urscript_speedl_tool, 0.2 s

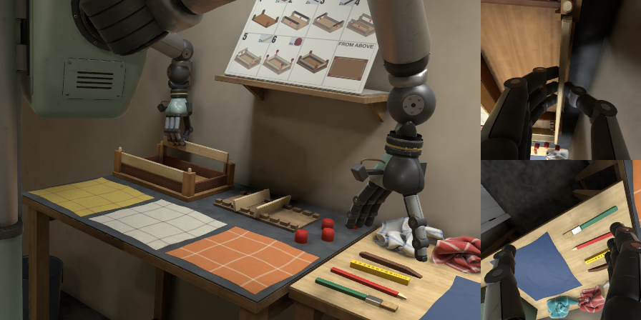R 290 312 826, 0 100 0, -47 0 88, 126, tips 0 -75 145, 23 74 147, 0 74 147, -23 74 147. L -173 363 1689, 11 98 -15, 62 4 78, 2, tips 0 10 145, 23 -9 146, 0 -9 146, -23 -9 147. Base. Camera 480, 2 24 97, 100 -9 0

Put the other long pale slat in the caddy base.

speedl(in_tool([0.000, 0.000, 0.000, 0.00, 0.00, 0.00]), a=5) # right
rq_move(0) # right
set_thumb([0.000, 0.000, 0.000]) # right
set_index([0.000, 0.000, 0.000]) # right
set_middle([0.000, 0.000, 0.000]) # right
set_ring([0.000, 0.000, 0.000]) # right
speedl(in_tool([0.004, 0.000, 0.017, 0.00, 0.00, 0.00]), a=5) # left
rq_move(255) # left
set_thumb([0.000, 0.000, 0.000]) # left
set_index([0.000, 0.000, 0.000]) # left
set_middle([0.000, 0.000, 0.000]) # left
set_ring([0.000, 0.000, 0.000]) # left
set_base([0.000, 0.000, 0.00])
